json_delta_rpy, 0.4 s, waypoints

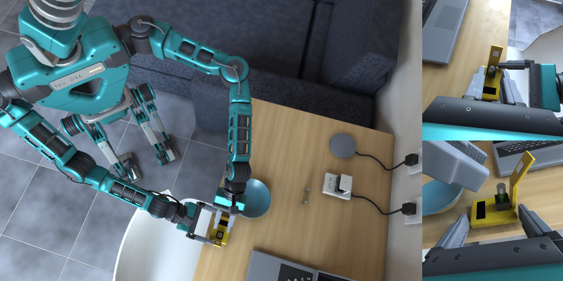R 631 160 23, 64 63 -45, 70 -71 0, 94. L 646 185 100, 51 -50 -70, -71 -71 0, 32. Camera 685 121 1047, -31 17 -93, 47 88 0

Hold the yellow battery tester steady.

{"right": {"position": {"x": 3.1, "y": 2.9, "z": -1.6}, "rotation": {"roll": -0.1, "pitch": 0.0, "yaw": 0.0}}, "left": {"position": {"x": -0.1, "y": 0.1, "z": 0.0}}}
